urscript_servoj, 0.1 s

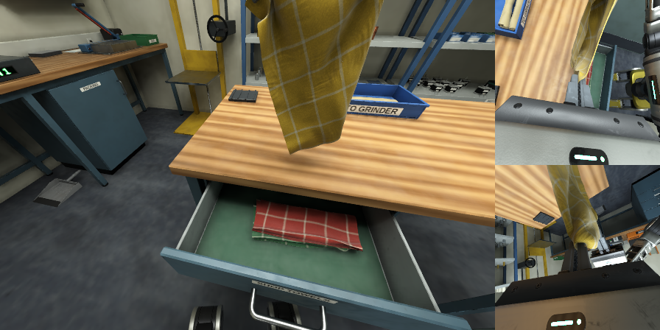R joints 139 50 -86 87 -52 84 1, 417 -159 1200, 43 58 -69, -79 62 3, 3. L joints 119 11 -73 52 133 -98 -44, 445 -31 1138, -16 -60 -78, -97 25 0, 2. Torso joints 237. Base. Head -3 43. Camera 123 -4 1115, 73 -4 -68, -5 -100 0
servoj([2.4275, 0.8729, -1.5013, 1.5165, -0.9155, 1.4621, 0.0173]) # right
rq_move(248) # right
servoj([2.0723, 0.1869, -1.2791, 0.9038, 2.3144, -1.7187, -0.7686]) # left
rq_move(250) # left
set_torso([0.237])
set_base([0.000, 0.000, 0.0000])
set_head([-0.0496, 0.7509])

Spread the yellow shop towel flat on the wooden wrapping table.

servoj([2.3646, 0.9323, -1.4498, 1.5528, -0.8373, 1.4228, -0.0981]) # right
rq_move(255) # right
servoj([2.1356, 0.1486, -1.2950, 0.8221, 2.2917, -1.8216, -0.7827]) # left
rq_move(247) # left
set_base([0.000, 0.000, -0.0004])
set_head([-0.0470, 0.7508])
